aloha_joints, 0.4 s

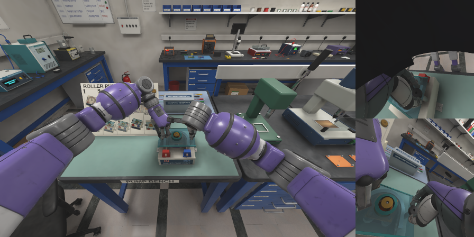R joints 67 25 -59 109 20 -103 74, 499 -67 128, -1 1 -100, 96 -28 -1, 19, tips 14 28 124, 24 63 125, 6 62 125, -10 43 56. L joints 86 21 -65 59 101 -99 -97, 496 76 130, 0 -1 -100, 70 72 -1, 20, tips 14 -25 125, 24 -60 126, 6 -59 125, -10 -43 56. Torso joints 495. Base. Head 0 41. Camera 135 0 546, 75 0 -66, 0 -100 0
[1.496, 0.361, -1.132, 1.037, 1.767, -1.732, -1.687, 0.21, 0.014, -0.025, 0.125, 0.024, -0.060, 0.126, 0.006, -0.059, 0.125, -0.010, -0.043, 0.056, 1.164, 0.431, -1.022, 1.911, 0.356, -1.804, 1.287, 0.20, 0.014, 0.028, 0.124, 0.024, 0.063, 0.125, 0.006, 0.062, 0.125, -0.010, 0.043, 0.056, 0.495, 0.000, 0.000, 0.000, 0.001, 0.722]

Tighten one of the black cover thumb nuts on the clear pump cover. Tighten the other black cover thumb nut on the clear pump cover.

[1.377, 0.615, -1.090, 1.466, 1.650, -1.284, -0.921, 0.30, 0.014, -0.021, 0.124, 0.025, -0.068, 0.126, 0.006, -0.068, 0.125, -0.010, -0.042, 0.057, 1.186, 0.644, -1.014, 1.928, 0.729, -1.305, 0.626, 0.29, 0.014, 0.024, 0.124, 0.024, 0.070, 0.125, 0.006, 0.069, 0.125, -0.010, 0.042, 0.058, 0.495, 0.000, 0.000, 0.001, 0.001, 0.721]
